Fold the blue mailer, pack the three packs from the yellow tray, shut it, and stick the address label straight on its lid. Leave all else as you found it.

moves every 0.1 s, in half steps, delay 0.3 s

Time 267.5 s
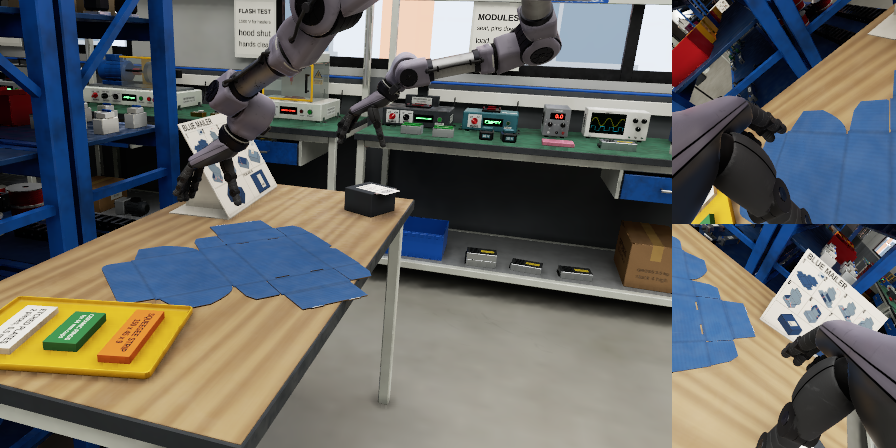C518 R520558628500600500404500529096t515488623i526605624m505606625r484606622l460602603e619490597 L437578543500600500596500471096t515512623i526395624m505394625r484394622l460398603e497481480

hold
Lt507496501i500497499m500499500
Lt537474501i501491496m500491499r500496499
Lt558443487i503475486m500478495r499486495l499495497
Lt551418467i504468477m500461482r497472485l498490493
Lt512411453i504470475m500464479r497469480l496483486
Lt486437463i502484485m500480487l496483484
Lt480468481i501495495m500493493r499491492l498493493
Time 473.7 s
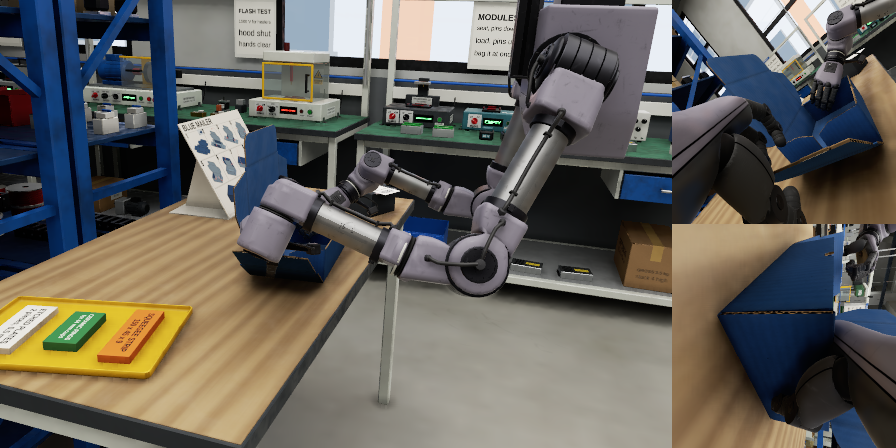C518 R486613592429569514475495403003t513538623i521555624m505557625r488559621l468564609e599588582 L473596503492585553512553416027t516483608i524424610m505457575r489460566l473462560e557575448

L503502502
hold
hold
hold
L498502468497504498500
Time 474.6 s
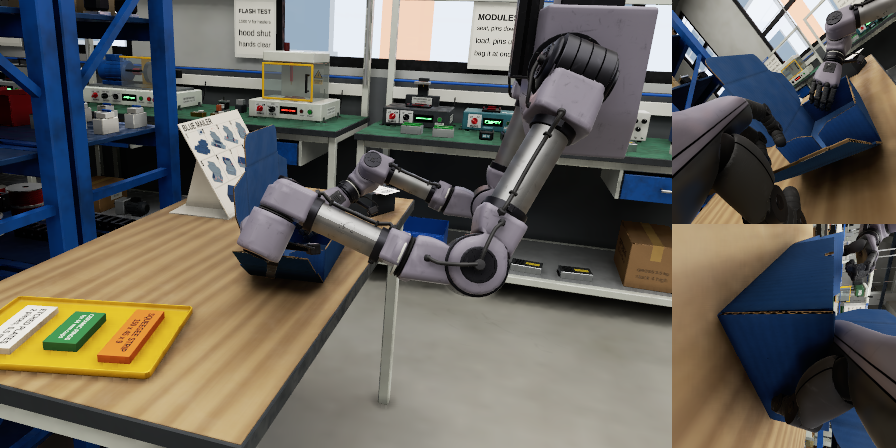C518 R486613592429569514475494403003t513538623i521555624m505557625r488559621l468564609e599588582 L473596501493585552511552415027t516483608i524424610m505457575r489460566l473462560e556574447

L499504476
L503504499
L503502502497500501500
hold
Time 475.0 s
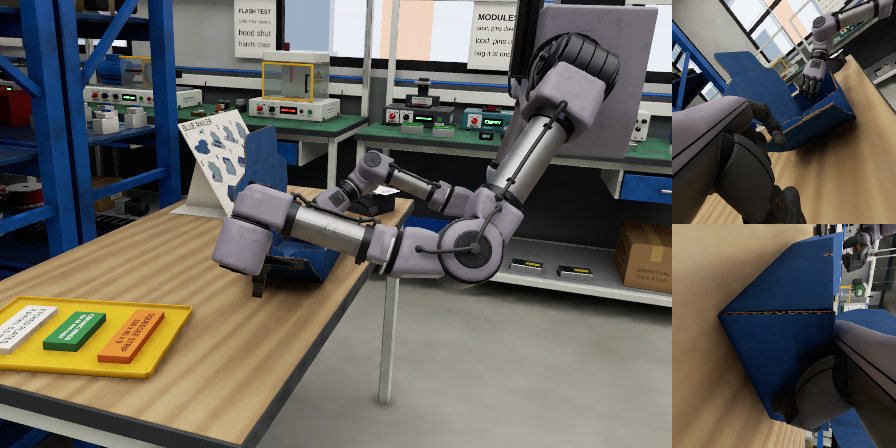C518 R486613592429569515475495403003t513538623i521555624m505557625r488559621l468564609e599588583 L471597483497588548505548412028t516483608i524424610m505457575r489460566l473462560e551567440

L503500499
hold
hold
hold
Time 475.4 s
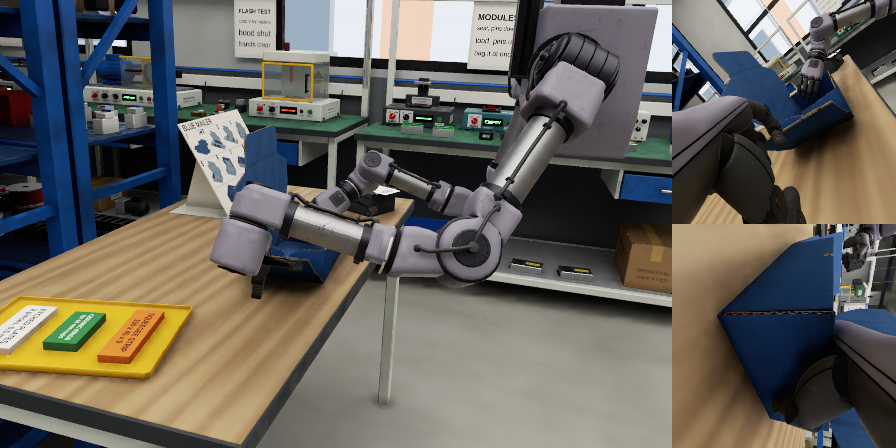C518 R486613592429569514475495403003t513538623i521555624m505557625r488559621l468564609e599588582 L471598483498588547505547412028t516483608i524424610m505457575r489460566l473462560e550567440

L501500498
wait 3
Lt500501501i500498502
Lt500504508i500492509m500499511r500501505l500501501
Lt499514515i501482515m500490532r500499524l501503515
Lt500524514i502477512m500462547r499473550l499490539
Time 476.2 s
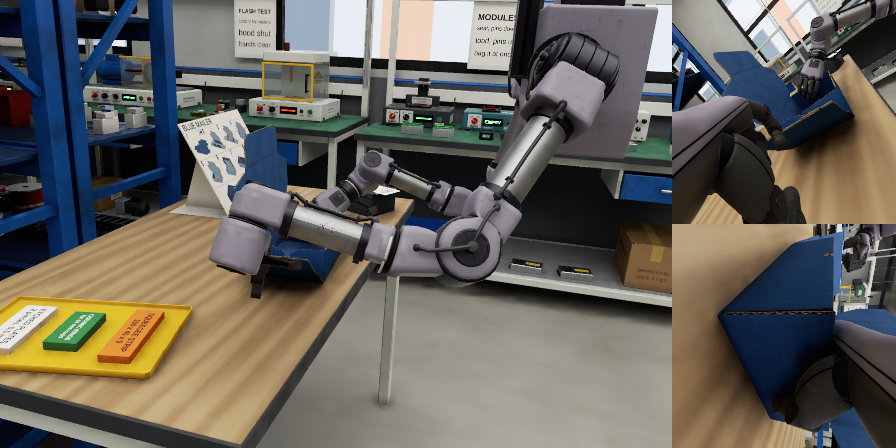C518 R486613592429569514475495403003t513538623i521555624m505557625r488559621l468564609e599588582 L471598483498588547505547412028t516483608i524424610m505457575r489460566l473462560e550567440

L504502498t500524507i502482506m500440538r496446549l492457547
Lm500447519r495437529l487436528
Li500496499m500474502l489449507
Lm500490499r498483499l495475495
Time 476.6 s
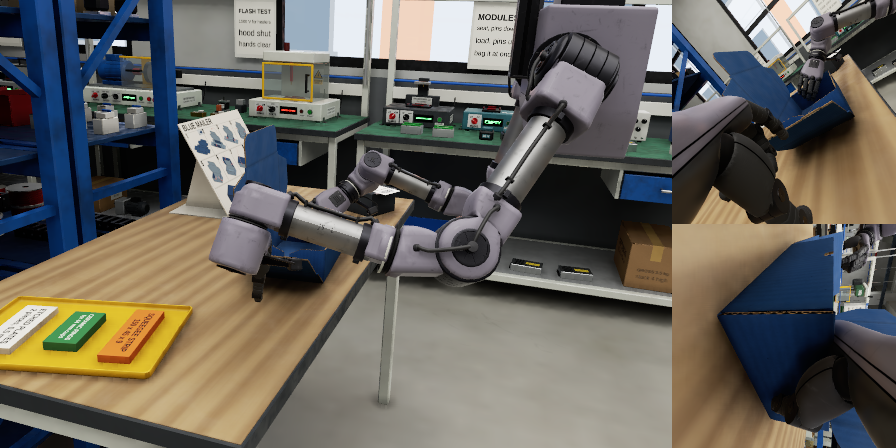C518 R486613592429569514475495403003t513538623i521555624m505557625r488559621l468564609e599588582 L471598483498588547505547412067t515502624i525402625m505437616r489451606l473462588e550567440

Lr499493499l498492497
L503504499t500497501i499505501m500503500r500504500l502510504
L503508502t500494501i499509501m500509500r501508500
L504512505t500491501i499512501m500512500r501511500l502508503
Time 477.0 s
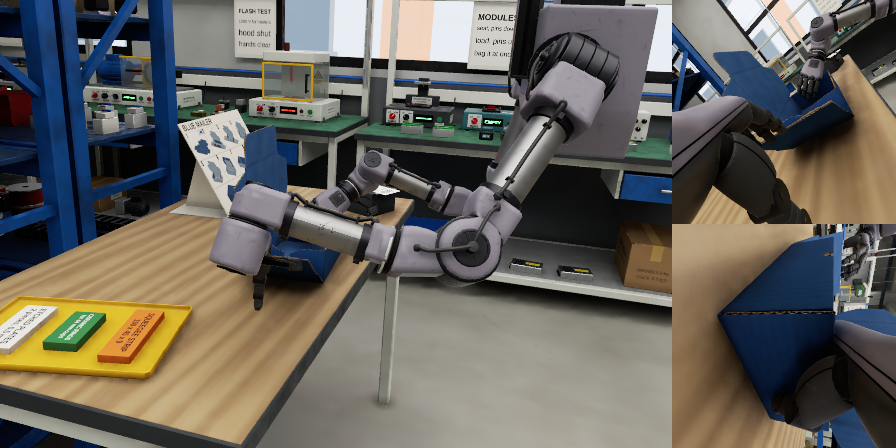C518 R486613592429569514475495403003t513538623i521555624m505557625r488559621l468564609e599588582 L471598483498588547505547412096t515512623i526395624m505396625r484397622l461403606e550567440

L504514505t500489500i499511500m500511500r501510500l501505501
L503514502t500489500i499511500m500511500r501510500l501506500
L503514502t500489500i499511500m500511500r501511500l501507499
L503514502t500489500i499511500m500511500r501511500l501507499
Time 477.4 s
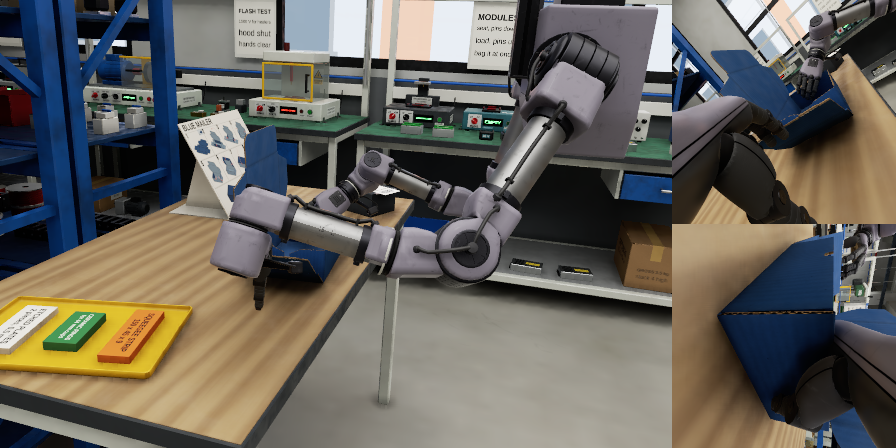C518 R486613592429569514475495403003t513538623i521555624m505557625r488559621l468564609e599588582 L471599484498588547505547412084t515504624i525406625m505405625r485405622l463413610e550567440

L504514505t500489500i499510500m500511500r501511500l500501499
L504514505t500489500i500505500m500505500r500505500l500502500
L505514503t500496500i500504500m500505500r500505500l501503500
L503514502t500497500l501503500
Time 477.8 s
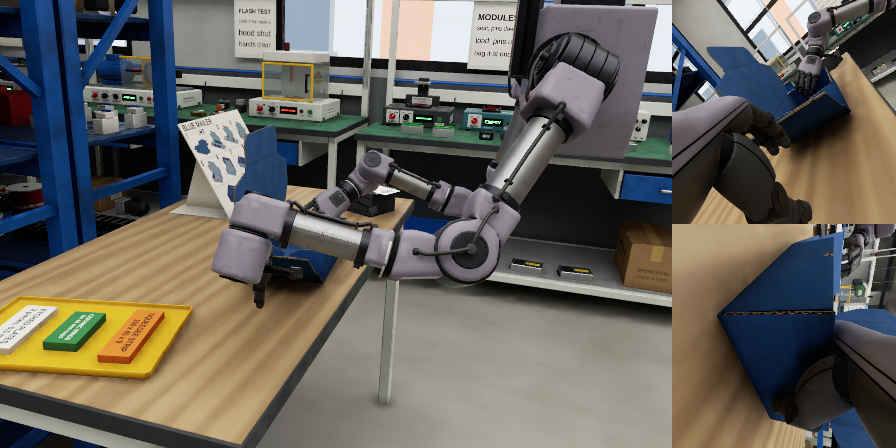C518 R486613592429569514475495403003t513538623i521555624m505557625r488559621l468564609e599588582 L471602484498588547505547412057t515491624i524420625m505418625r486418622l465422609e550568442

L503514502t500498500i500502500m500501500
L502514504t500488498i499507499m500503499
L505514503t500498500i500500499m500501500
L510508525507504500500i500499500
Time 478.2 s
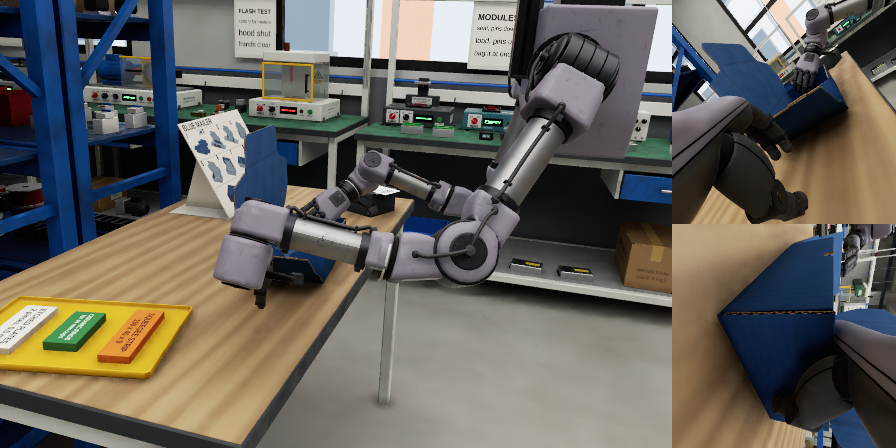C518 R486613592429569514475495403003t513538623i521555624m505557625r488559621l468564609e599588582 L471605485498588547505547412044t515484624i523425625m505424625r487424622l466424609e551569443

L518498563519512500500m500499501
L522488591526516500500
L523482596529518499500
L525478593529520499500
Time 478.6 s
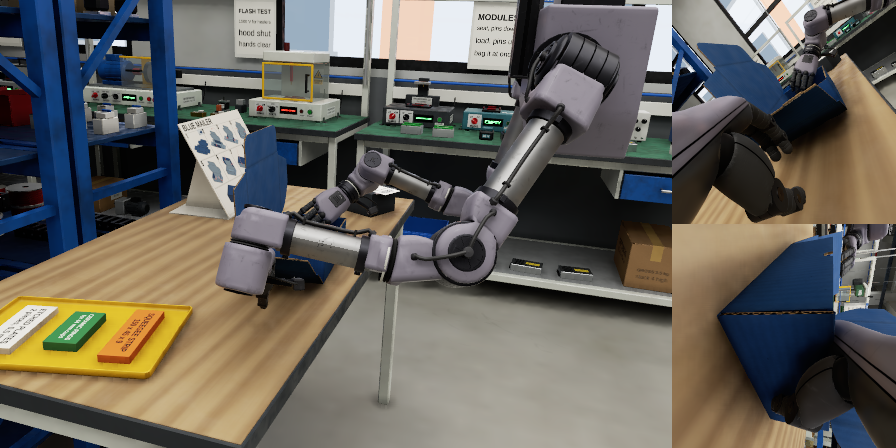C518 R486613592429569515475495403003t513538623i521555624m505557625r488559621l468564609e599588583 L472607490499586550503550414039t515480624i523426625m505425625r487425622l466424609e551570445

L522476584525518497500
L519476573521514496500
L515476561515508498500
L512482550511502497500
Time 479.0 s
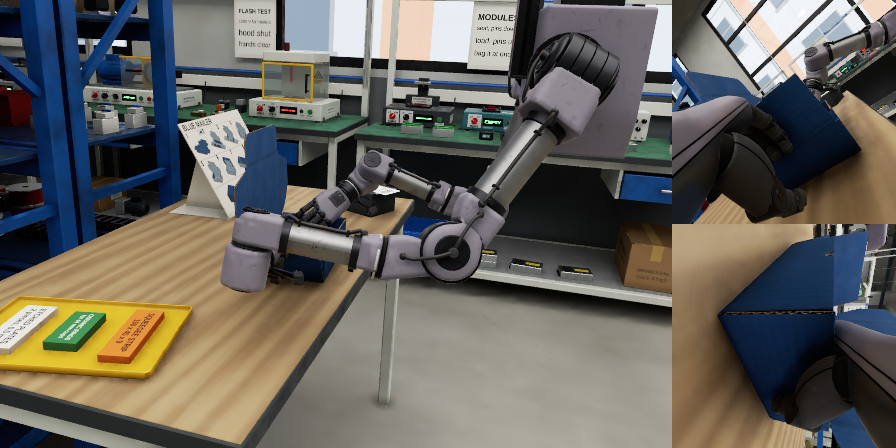C518 R486613592429569514475494403003t513538623i521555624m505557625r488559621l468564609e599588583 L477602511507574567492567426041t515481624i523425625m505425626r487425622l466424609e548572456

L512488545508500498500m500499499
L512496542504498500500i500498500
L509504539501496503500m500499500
L503514533496490510500i501493502
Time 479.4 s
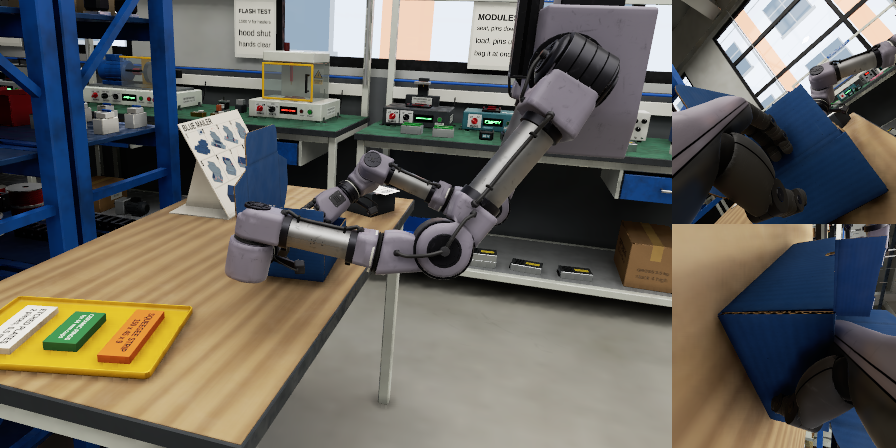C518 R486613592429569514475494403003t513538623i521555624m505557625r488558621l468564609e599588583 L480597524512566574490575435040t515481624i523427625m505425626r487425622l466424609e547574464

L497526524489484519500i501493502
L494532513484480523500i500495501
L494532510482478526500
L495528509481478528500m500501500
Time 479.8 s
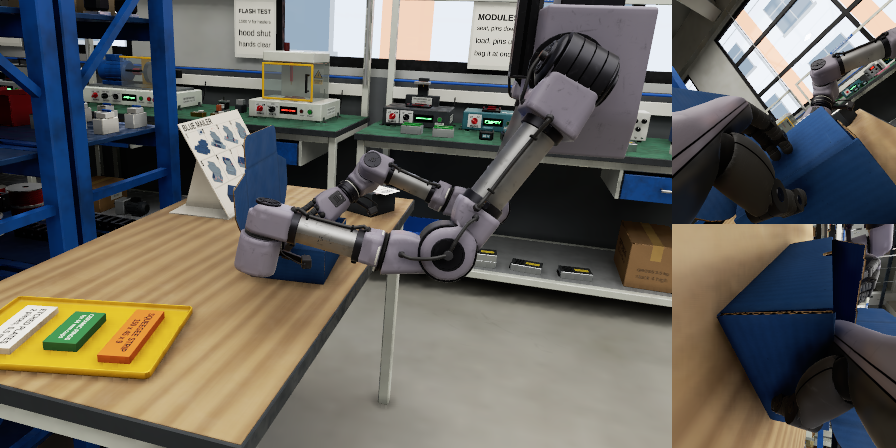C518 R486613592429569515475495403003t513538623i521555624m505557625r488559621l468564609e599588583 L480598531505567574489574434041t515481624i523425625m505424625r487425622l466424609e550576468

L496522507479480527500i500502500
L498518508478482529500t500499500i500501500m500501500r500501500l500501500
L498516508478482529500t500494499i500504499r500503500l501503500
L498516508479484527500t500492499i500505499m500501500
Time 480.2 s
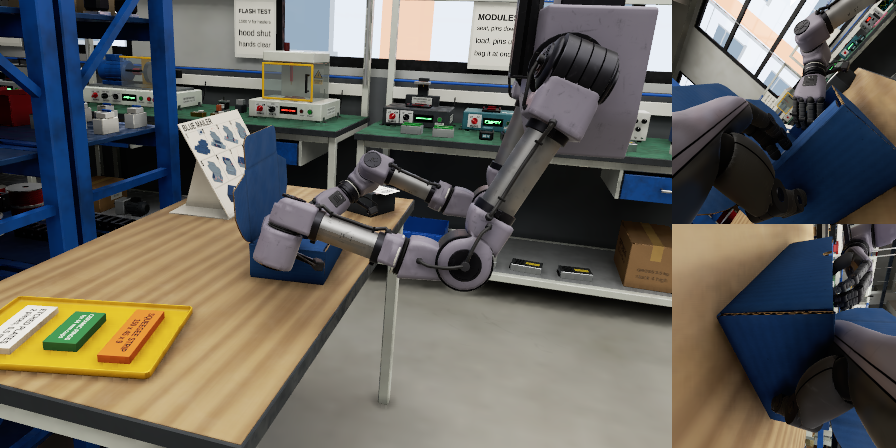C518 R486613592429569515475495403003t513538623i521555624m505557625r488559621l468564609e599588582 L477604533481575564487562423044t515481624i523420626m505424625r487425622l466424609e559581471

L498514508478486529500
L496512510477488530500i500504500m500502500r500502500l500502500
L498512511475490529500i500504500
L498512511476492528500
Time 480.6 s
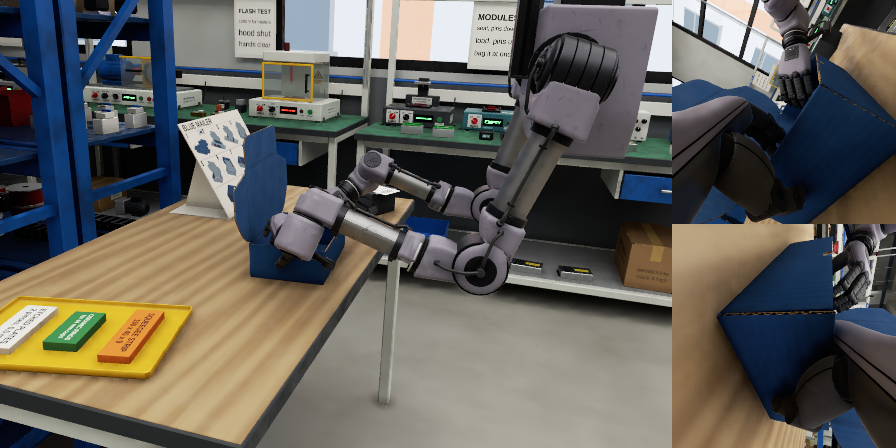C518 R486613592429569515475495403003t513538623i521555624m505557625r488559621l468564609e599588582 L475607534459577548486547413039t515478624i523422625m505425625r487427622l466427609e568585477

L499512509476492528500t500498500i500503500
L497514501474492527500t500499500i500501500m500499500
L493514484470496522500
L493512477473498514500t500501500
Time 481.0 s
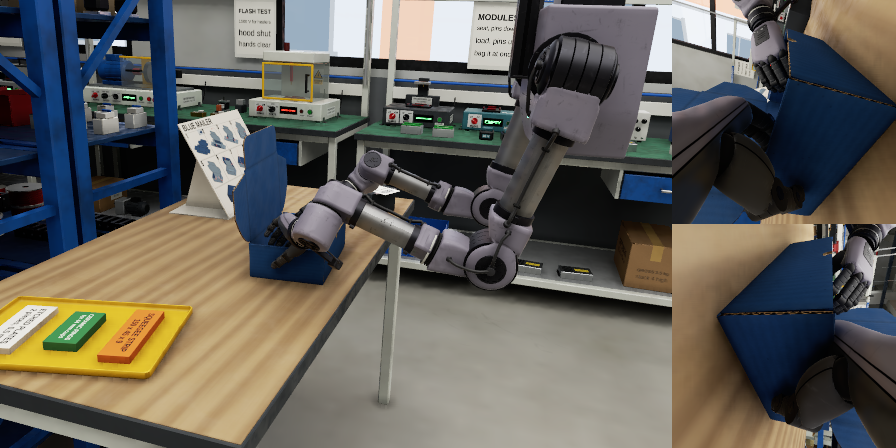C518 R486613592429569515475495403003t513538623i521555624m505557625r488559621l468564609e599587582 L474608535439573531484528405037t515478624i523423625m505426625r487429622l467428609e575587487

Lt500505500i500503500m500499500r500495500l499496500
Li500505500
L502502497
Li499506500
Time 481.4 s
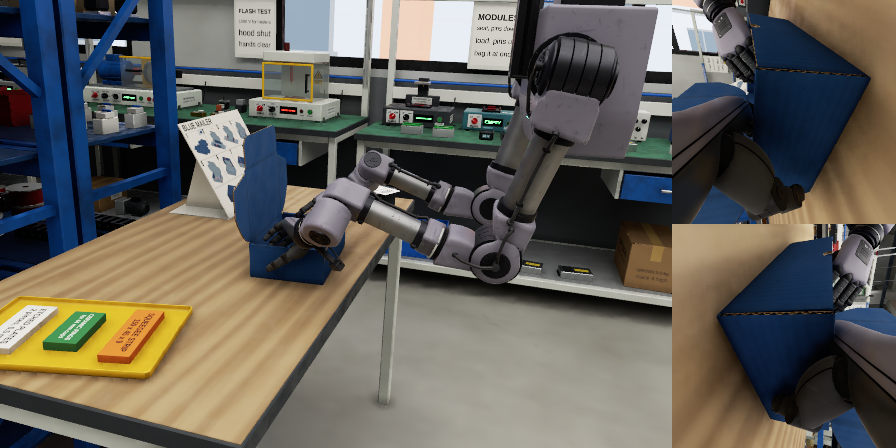C518 R486613592429569515475495403003t513538623i521555624m505557625r488559621l468564609e599588582 L472610532429568517484508402039t515477624i523421625m505425625r487429622l467428609e579586495

hold
R503502499500500500500 L503502499i499506499
Li499506499
hold
